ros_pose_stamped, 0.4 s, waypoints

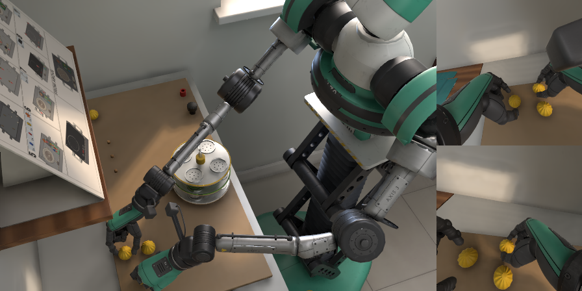R 674 -16 30, 17 39 -90, 92 -39 0, 18, tips 15 24 124, 15 70 125, 6 44 70, -10 40 62, -22 40 56. L 640 80 71, 5 -42 -91, -99 -13 0, 28, tips 15 -17 124, 15 -76 126, 7 -44 74, -10 -41 66, -22 -39 59. Base. Camera 718 609 1152, -29 -57 -77, -89 45 0
right_pose: {position: {x: 0.6737, y: -0.0157, z: 0.0303}, orientation: {x: -0.814, y: -0.538, z: -0.183, w: 0.120}}
right_gripper: {position: 0.0177}
right_thumb: {thumb_x: 0.0150, thumb_y: 0.0243, thumb_z: 0.1245}
right_index: {index_x: 0.0147, index_y: 0.0700, index_z: 0.1255}
right_middle: {middle_x: 0.0064, middle_y: 0.0440, middle_z: 0.0699}
right_ring: {ring_x: -0.0096, ring_y: 0.0402, ring_z: 0.0620}
right_little: {little_x: -0.0216, little_y: 0.0396, little_z: 0.0556}
left_pose: {position: {x: 0.6399, y: 0.0805, z: 0.0705}, orientation: {x: 0.733, y: -0.646, z: 0.162, w: 0.141}}
left_gripper: {position: 0.0278}
left_thumb: {thumb_x: 0.0147, thumb_y: -0.0174, thumb_z: 0.1242}
left_index: {index_x: 0.0149, index_y: -0.0765, index_z: 0.1255}
left_middle: {middle_x: 0.0067, middle_y: -0.0439, middle_z: 0.0738}
left_ring: {ring_x: -0.0101, ring_y: -0.0406, ring_z: 0.0659}
left_little: {little_x: -0.0218, little_y: -0.0390, little_z: 0.0591}
base: {forward: 0.0000, left: 0.0000, turn_left: 0.000}

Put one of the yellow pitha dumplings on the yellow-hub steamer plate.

right_pose: {position: {x: 0.6687, y: -0.0196, z: 0.0556}, orientation: {x: -0.805, y: -0.552, z: -0.180, w: 0.123}}
right_gripper: {position: 0.0022}
right_thumb: {thumb_x: 0.0150, thumb_y: 0.0294, thumb_z: 0.1237}
right_index: {index_x: 0.0151, index_y: 0.0650, index_z: 0.1247}
right_middle: {middle_x: 0.0063, middle_y: 0.0439, middle_z: 0.0687}
right_ring: {ring_x: -0.0097, ring_y: 0.0410, ring_z: 0.0616}
right_little: {little_x: -0.0214, little_y: 0.0403, little_z: 0.0551}
left_pose: {position: {x: 0.6399, y: 0.0804, z: 0.0705}, orientation: {x: 0.733, y: -0.646, z: 0.162, w: 0.141}}
left_gripper: {position: 0.0283}
left_thumb: {thumb_x: 0.0148, thumb_y: -0.0174, thumb_z: 0.1242}
left_index: {index_x: 0.0150, index_y: -0.0767, index_z: 0.1255}
left_middle: {middle_x: 0.0067, middle_y: -0.0439, middle_z: 0.0739}
left_ring: {ring_x: -0.0101, ring_y: -0.0406, ring_z: 0.0661}
left_little: {little_x: -0.0213, little_y: -0.0394, little_z: 0.0584}
base: {forward: 0.0000, left: -0.0001, turn_left: 0.000}
